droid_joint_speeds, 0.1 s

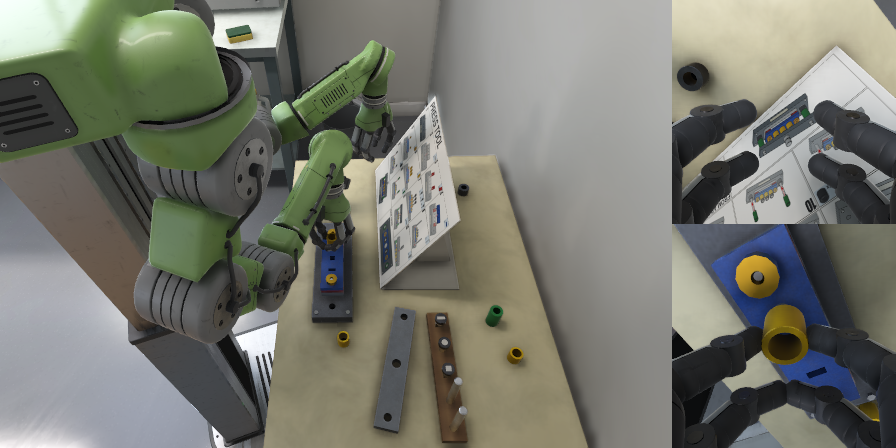R joints -49 -38 67 70 126 140 -140, 260 10 102, -12 -13 -98, 71 -71 0, 20, tips 18 -17 146, 18 19 146, -18 6 142, -18 -4 142. L joints 4 -12 44 81 118 151 -43, 459 225 149, 0 0 -100, 92 40 0, 33, tips 19 25 147, 18 -24 146, -18 -24 147, -18 24 146. Torso joints 834. Base. Camera 113 -603 927, 17 62 -77, 94 -32 -5

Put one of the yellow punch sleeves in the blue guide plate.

[-0.03, 0.06, -0.07, -0.02, 0.04, -0.05, 0.06, 0.96, 0.000, 0.000, 0.000, 0.000, 0.000, 0.000, 0.000, 0.000, 0.000, 0.000, 0.000, 0.000, 0.00, -0.01, 0.00, 0.00, 0.00, 0.00, 0.00, 0.74, 0.000, 0.000, 0.000, 0.000, 0.000, 0.000, 0.000, 0.000, 0.000, 0.000, 0.000, 0.000, 0.000, 0.000, 0.000, 0.00]
